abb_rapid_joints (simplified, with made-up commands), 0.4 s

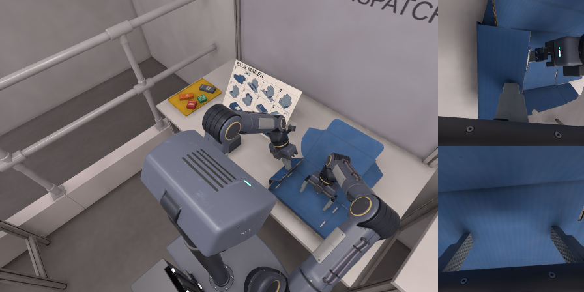R joints -10 63 15 72 -25 75 35, 483 -30 817, -34 -1 -94, 2 -100 0, 109. L joints -27 32 -33 100 29 56 -19, 466 119 932, 0 -46 -89, 1 -89 46, 0. Torso joints 475. Base. Camera -48 -148 1831, 33 50 -80, 76 -65 -9
T_ROB_R: MoveAbsJ [-9.7,63.1,15.0,71.6,-25.4,75.0,35.3], v10, fine, tool0;
T_ROB_R: g_MoveTo 109.4;
T_ROB_L: MoveAbsJ [-26.9,31.7,-32.8,100.2,29.0,56.0,-18.6], v10, fine, tool0;
T_ROB_L: g_MoveTo 0.0;
Set_torso [475.0];
Set_base [0.0,0.0,0.0];

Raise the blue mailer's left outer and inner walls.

T_ROB_R: MoveAbsJ [-9.5,63.7,14.8,71.9,-25.5,74.3,35.6], v10, fine, tool0;
T_ROB_R: g_MoveTo 109.8;
T_ROB_L: MoveAbsJ [-21.7,34.9,-25.6,101.9,38.9,52.6,-25.2], v150, fine, tool0;
T_ROB_L: g_MoveTo 0.3;
Set_base [0.1,-0.1,0.0];
